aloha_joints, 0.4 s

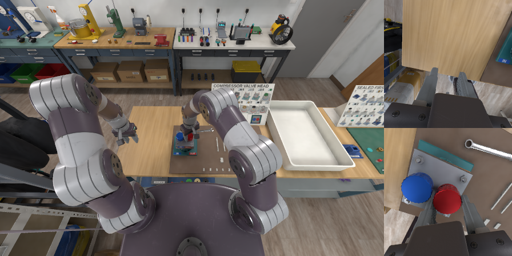R joints -27 37 30 78 1 35 -6, 451 14 149, 0 0 -100, 55 -84 -1, 49. L joints 22 15 31 103 1 29 -21, 388 319 216, 2 0 -100, 4 -100 0, 37. Torso joints 856. Base. Head 0 55. Camera 16 1 861, 57 0 -82, 0 -100 0
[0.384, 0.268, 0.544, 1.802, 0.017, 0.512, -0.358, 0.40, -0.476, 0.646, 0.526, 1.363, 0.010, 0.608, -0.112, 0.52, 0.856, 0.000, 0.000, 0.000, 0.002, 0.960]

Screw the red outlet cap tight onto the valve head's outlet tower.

[0.384, 0.268, 0.544, 1.802, 0.017, 0.512, -0.358, 0.40, -0.472, 0.647, 0.525, 1.361, 0.009, 0.611, -0.242, 0.68, 0.856, 0.000, 0.000, 0.000, 0.000, 0.960]
